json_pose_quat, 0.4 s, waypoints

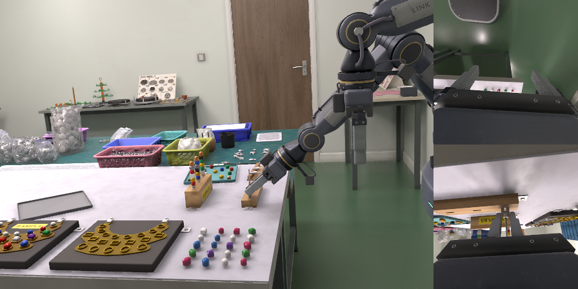R 638 23 899, 77 3 -64, -4 100 0, 16. L 363 331 1079, 0 0 -100, 0 100 0, 110. Base. Camera 408 1239 1297, 25 -95 -21, -97 -23 -8
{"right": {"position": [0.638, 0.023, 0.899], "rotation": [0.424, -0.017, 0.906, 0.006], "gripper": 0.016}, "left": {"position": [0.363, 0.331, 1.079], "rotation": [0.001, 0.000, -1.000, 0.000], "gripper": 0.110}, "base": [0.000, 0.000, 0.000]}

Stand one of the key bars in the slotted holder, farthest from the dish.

{"right": {"position": [0.637, 0.022, 0.897], "rotation": [0.423, -0.017, 0.906, 0.006], "gripper": 0.000}}
